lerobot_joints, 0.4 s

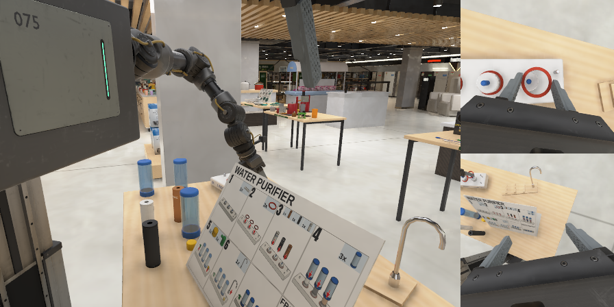R joints 105 34 -70 105 -84 14 -77, 538 -121 486, 21 46 -86, 91 -42 0, 110. L joints 27 93 -74 112 -21 -33 -52, 349 628 105, 41 27 -87, 55 -83 0, 58. Torso joints 845. Base. Camera 476 -378 480, -24 94 -26, 97 24 0
{"right_j1.pos": 104.7, "right_j2.pos": 33.5, "right_j3.pos": -69.6, "right_j4.pos": 105.0, "right_j5.pos": -83.6, "right_j6.pos": 14.1, "right_j7.pos": -76.5, "right_grip.pos": 100, "left_j1.pos": 27.4, "left_j2.pos": 92.9, "left_j3.pos": -74.4, "left_j4.pos": 111.5, "left_j5.pos": -21.1, "left_j6.pos": -33.0, "left_j7.pos": -52.1, "left_grip.pos": 53, "t1.pos": 845.2, "forward.pos": 0.0, "left.pos": 0.0, "turn_left.pos": 0.0}

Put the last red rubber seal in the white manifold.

{"right_j1.pos": 104.7, "right_j2.pos": 33.5, "right_j3.pos": -69.6, "right_j4.pos": 105.0, "right_j5.pos": -83.6, "right_j6.pos": 14.1, "right_j7.pos": -76.5, "right_grip.pos": 100, "left_j1.pos": 25.7, "left_j2.pos": 93.3, "left_j3.pos": -76.2, "left_j4.pos": 109.6, "left_j5.pos": -16.8, "left_j6.pos": -31.5, "left_j7.pos": -53.5, "left_grip.pos": 39, "t1.pos": 845.3, "forward.pos": 0.2, "left.pos": 0.0, "turn_left.pos": 0.0}
